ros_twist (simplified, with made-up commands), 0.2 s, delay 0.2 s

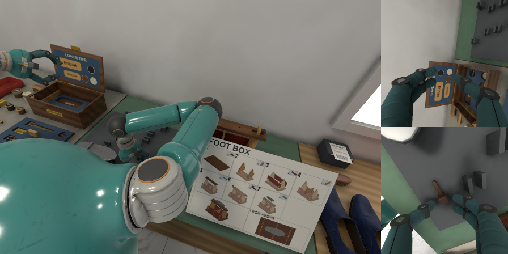R 322 -93 36, 5 -19 -98, 88 -46 14, 32, tips 0 -25 146, 12 24 146, -12 24 147. L 490 248 338, 82 -34 -47, -49 3 -87, 32, tips 0 25 145, 12 -24 146, -12 -24 146. Base. Camera -151 -279 711, 75 0 -66, 9 -99 11

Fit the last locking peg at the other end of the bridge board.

right_twist: {linear: {x: 0.000, y: 0.000, z: 0.000}, angular: {x: 0.00, y: 0.00, z: 0.00}}
right_gripper: {position: 0.022}
right_thumb: {thumb_x: 0.000, thumb_y: 0.030, thumb_z: 0.000}
right_index: {index_x: 0.000, index_y: -0.027, index_z: -0.004}
right_middle: {middle_x: 0.000, middle_y: -0.026, middle_z: 0.000}
left_twist: {linear: {x: 0.000, y: 0.000, z: 0.000}, angular: {x: 0.00, y: 0.00, z: 0.00}}
left_gripper: {position: 0.032}
left_thumb: {thumb_x: 0.000, thumb_y: 0.000, thumb_z: 0.000}
left_index: {index_x: 0.000, index_y: 0.000, index_z: 0.000}
left_middle: {middle_x: 0.000, middle_y: 0.000, middle_z: 0.000}
cmd_vel: {linear: {x: 0.000, y: 0.000}, angular: {z: 0.00}}
